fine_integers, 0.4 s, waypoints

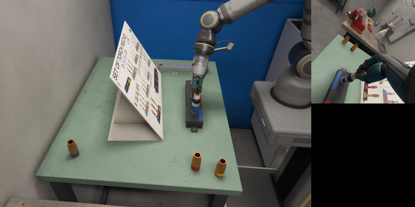R 422 90 150, 0 -1 -100, 36 93 -1, 1, tips 13 33 104, 21 45 105, 6 48 105. Base. Camera 506 747 627, 7 -76 -64, -100 -9 0
42163,9047,15026,-5700,-30886,116,108,1305,3272,10440,2077,4498,10530,576,4781,10511,0,0,0

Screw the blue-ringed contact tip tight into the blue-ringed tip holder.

41940,9019,15099,-17713,-25954,-10,0,1450,4211,10117,1943,4104,10347,531,4197,10229,-5,1,0
